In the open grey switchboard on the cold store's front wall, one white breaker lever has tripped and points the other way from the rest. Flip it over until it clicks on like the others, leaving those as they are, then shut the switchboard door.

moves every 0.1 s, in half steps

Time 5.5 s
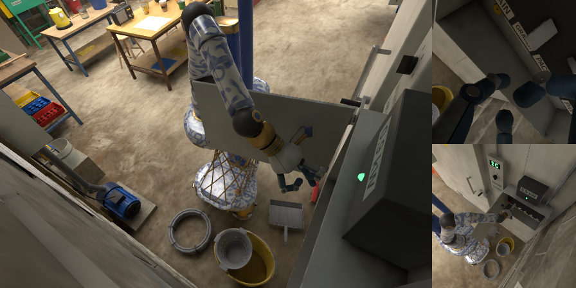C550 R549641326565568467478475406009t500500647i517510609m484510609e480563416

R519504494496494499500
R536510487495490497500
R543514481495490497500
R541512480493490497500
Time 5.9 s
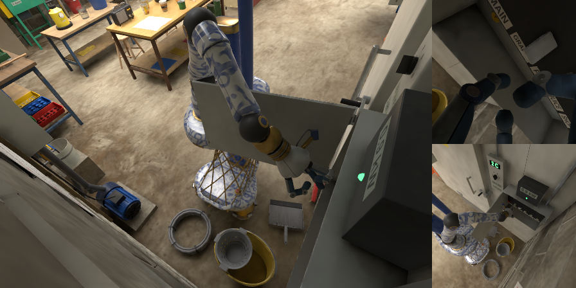C550 R555642324568567469483473405009t500500647i517510609m484510609e482566411

R535508483493490497500
R529508482493490497500
R527508482493492495500
R525504483493492495500
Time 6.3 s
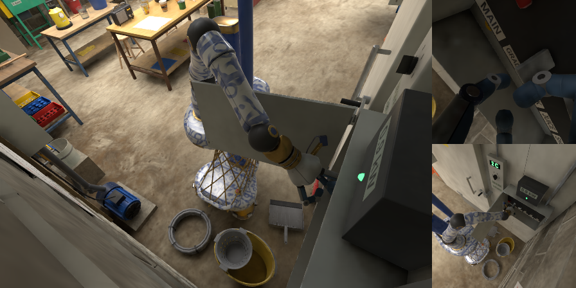C550 R562644320571564470489468406009t500500647i517510609m484510609e484570405

R522496485491490496500
R514490489491490496500
R507484493493492495500
R502480498495492497500
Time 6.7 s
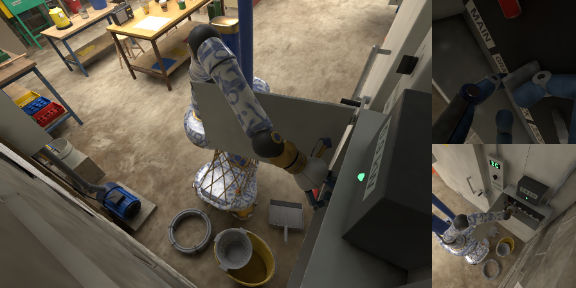C550 R565643318575560472494463407009t500500647i517510609m484510609e483573402

R498478500498494498500
R495476503500494498500
R495472505499496496500
R495468507t500504498
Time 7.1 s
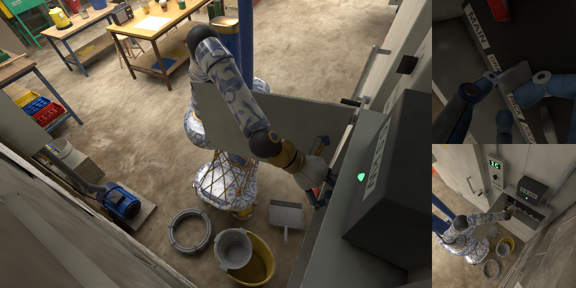C550 R564639318577559474498462407012t500496649i517510609m484510609e482572402

R497468505500498498500t500506497
R500472502t500505497
R500484500
Rt500501499
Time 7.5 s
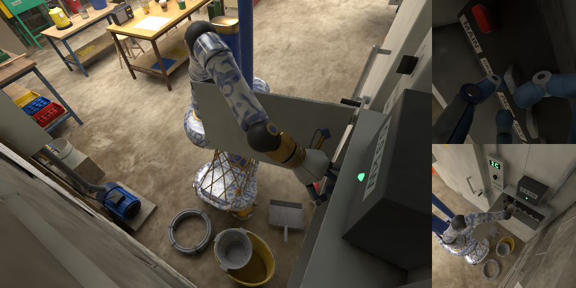C550 R564634319577558475498462407010t500501646i517510609m484510609e482571404

hold
hold
Rt500500501
hold
Rt500499501
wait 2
R487500507504502501500
R476502515509504504500
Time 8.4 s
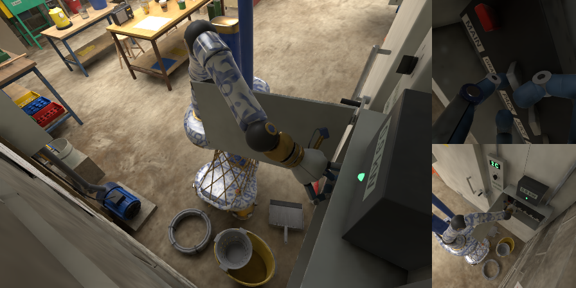C550 R562634320577559475497464407009t500500647i517510609m484510609e481570404

R464496522511506506500
R459488529514506507500
R448474533514506507500
R442460536512506508500
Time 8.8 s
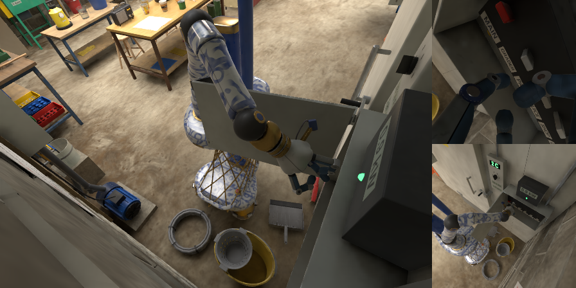C550 R554632325573564477495471404009t500500647i517510609m484510609e479566411

R438442539512508508500
R439430541510510508500
R444424544507512507500
R444418546507512507500
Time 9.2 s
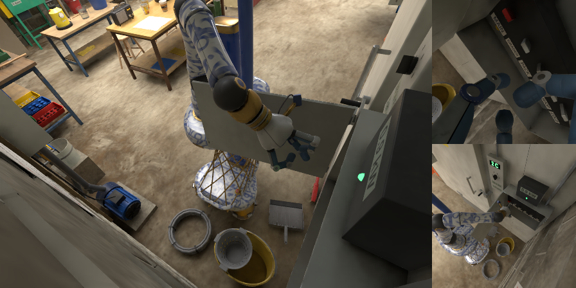C550 R540616334568569475488478403009t500500647i517510608m484510609e475559424

R448416547506512507500
R453414548504514507500
R458416553504516507500
R459416559502516508500
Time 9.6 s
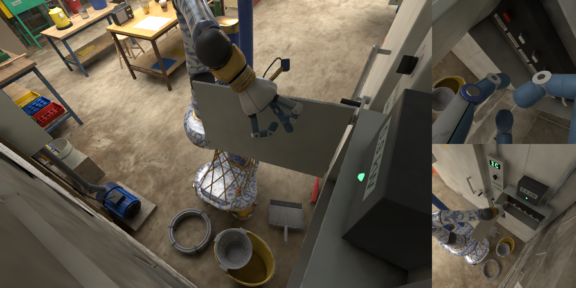C550 R530599345561573470479479405009t500500647i517510608m484510609e472555440

R462422567500518508500
R466428576500520508500
R473440587498520511500
R478454594498522511500e477508598
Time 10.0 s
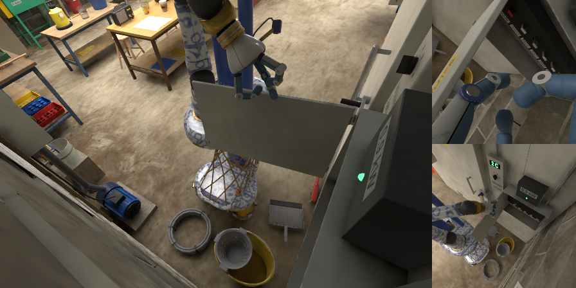C550 R523586361552576461466476409009t500500647i517510608m484510609e468554459

R484474601496524513500
R486494605496526513500
R488522602495530517500
R488546590495532517500
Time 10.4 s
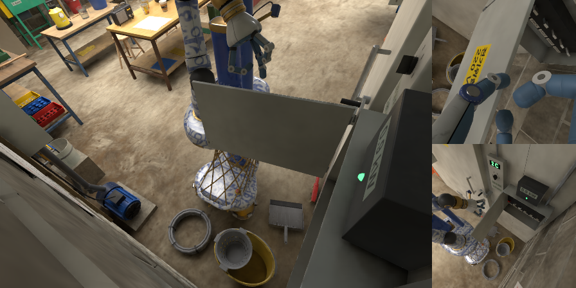C550 R519587381535579449451469419009t500500647i517510608m484510609e465558482

R484566564496530519500
R479574537496528519500
R479564506497520515500
R482546489498514509500
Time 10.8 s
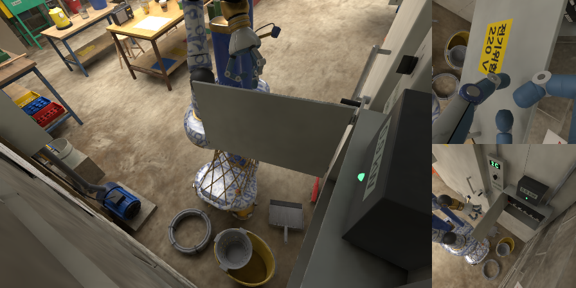C550 R515600387517579441442460429009t500500647i517510609m484510609e469565496

R487524486
R495506495500502502500
hold
hold
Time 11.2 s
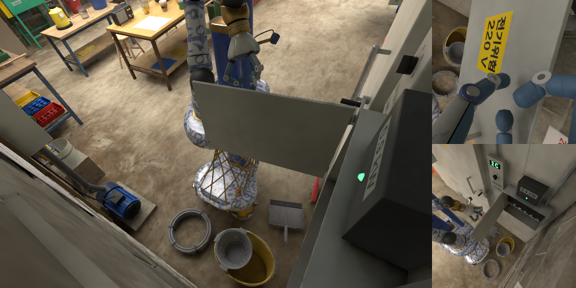C550 R514602386514579441441459431009t500500647i517510609m484510609e470565496

hold
R500500500
hold
R502500500
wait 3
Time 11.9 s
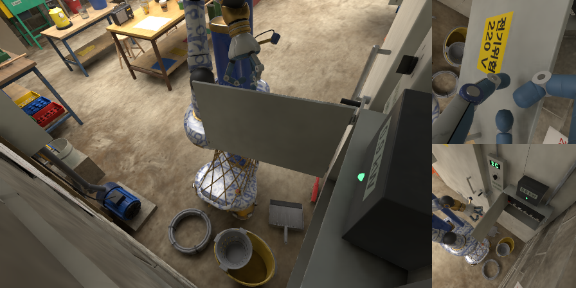C550 R514602386514579441441459431009t500500647i517510609m484510609e470565495

R493504483
R485508466498500502500
R481506457
R481502455498498502500
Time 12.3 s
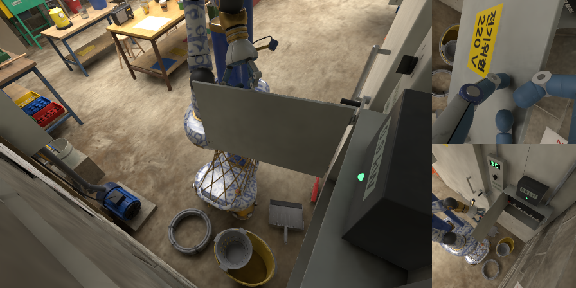C550 R511604379514579441441458431009t500500647i517510609m484509609e471563492

R477500447
R474500434498496502500
R474500424498492502500
R477500415496488503500t500501499
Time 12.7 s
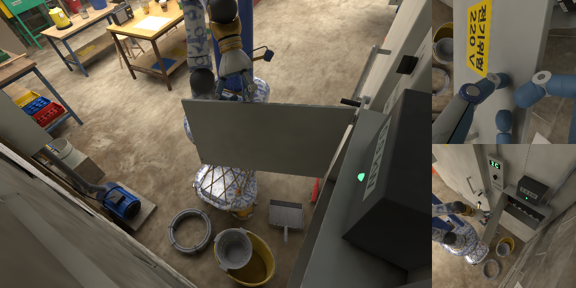C550 R506604365515579441445457428010t500499647i517510609m484510609e471558481

R482500410498486502500
R487500407498484500500
R496498407498482500500
R502498410498482500500
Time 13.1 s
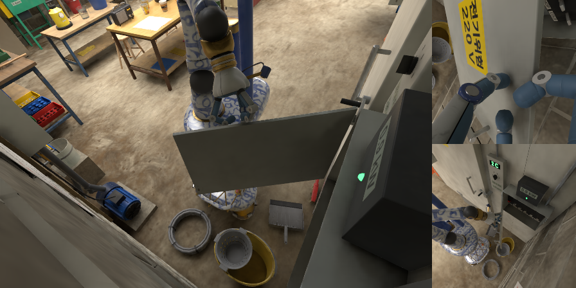C550 R505603346521580443455456422009t500500647i517510609m484510609e470554463

R508500411498482500500
R514500409498480498500
R521500410498480498500
R525500411497480496500
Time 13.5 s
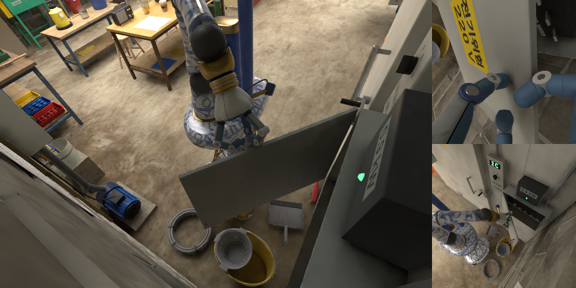C550 R509604327529579447466456417009t500500647i517510609m484510609e471554442

R532500414497480496500
R538500417497482496500
R545500420497482495500
R550500425496482493500
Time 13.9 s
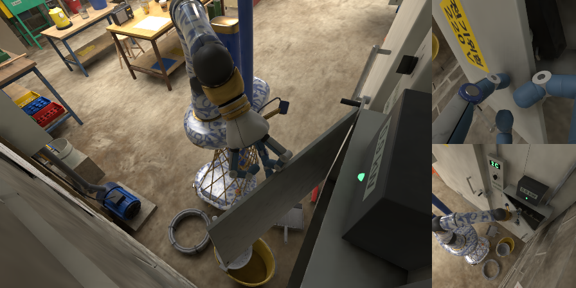C550 R517604311538578451477457413009t500500647i517510609m484510609e472560422

R553500430494482493500
R554500436494484493500
R549500451494488493500
R541500461494490493500
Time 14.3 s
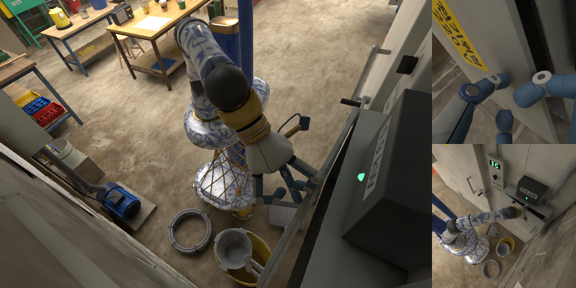C550 R528604298547575453484455412009t500500647i517510609m484510609e475568406

R531498473497492495500
R526498478497494495500
R521500483497496496500
R516500489497496496500
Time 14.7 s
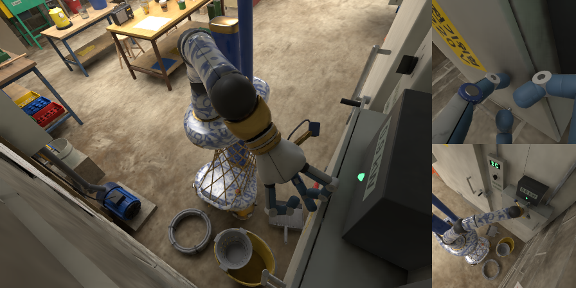C550 R532604295551573454487454412010t500499647i517510609m484510609e477573399

R514500491
hold
R517502494
Rt500503499
R514502497t500504499
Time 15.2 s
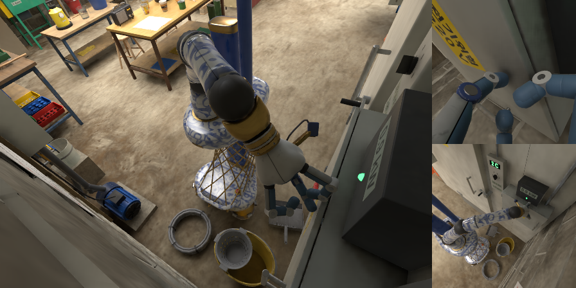C550 R532603294551573455487454412011t500498647i517510609m484510609e477574399

R498498513500500502500
R476494531503500504500t500504499
R442488555506500507500t500502499
R416484570508500509500t500499500
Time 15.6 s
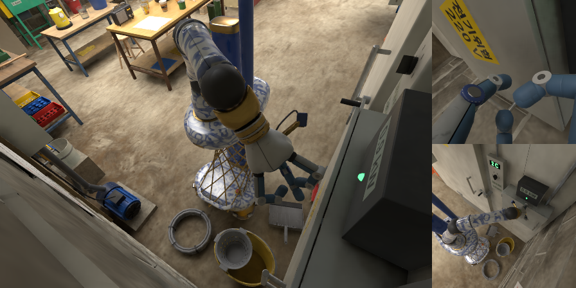C550 R525602302549575456489456411011t500502646i517510609m484510609e474569405

R411482575510502510500
R417484574510500510500
R428486566510500508500
R444490554507500507500
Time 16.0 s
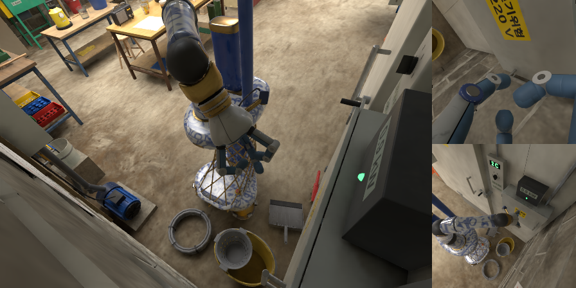C550 R509599316544580460491460409010t500500647i517510609m484510609e468561419

R468494531505500505500
hold
hold
hold
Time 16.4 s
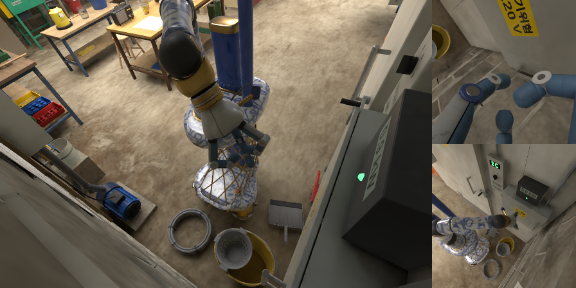C550 R506599319543582461491461408010t500500647i517510609m484510609e467559423

Rt500499500
Rt500488505i503502511m497502511
R500500500t500462509i517510531m482510531
Rt500440505i540523537m460523537
Rt500436496i548527525m452527525
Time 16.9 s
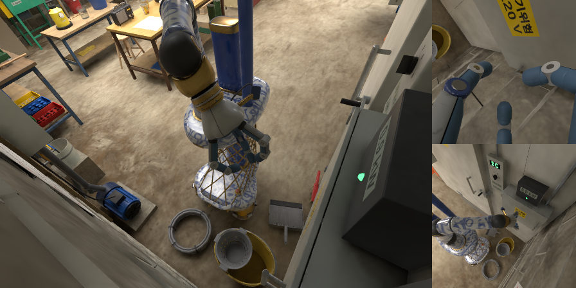C550 R506599319543582462491461408060t500464655i534520639m467520639e467559423

Ri534519508m466519508
Rt500477493i518511499m481511499
hold
Rt500496498
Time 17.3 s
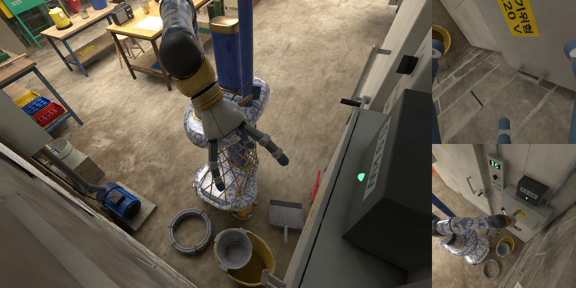C550 R506599319543582462491461408142t500420647i570541647m430541647e467559423

hold
hold
hold
hold
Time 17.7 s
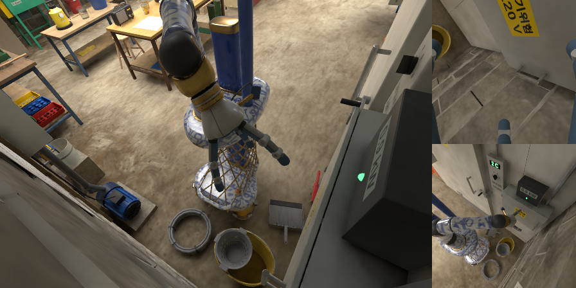C550 R506599319543582462491461408142t500418647i571541647m429541647e467559423

hold
hold
hold
hold
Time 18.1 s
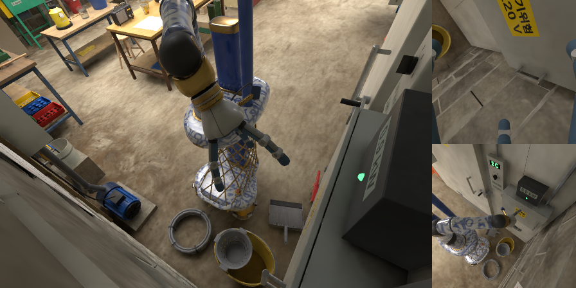C550 R506599319543582462491461408142t500418647i571541647m429541647e467559423

hold
hold
hold
hold
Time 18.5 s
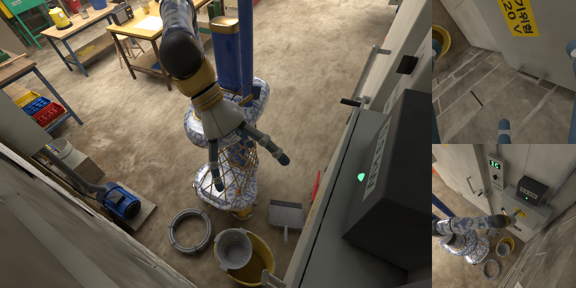C550 R506599319543582462491461408142t500418647i571541647m429541647e467559423

done
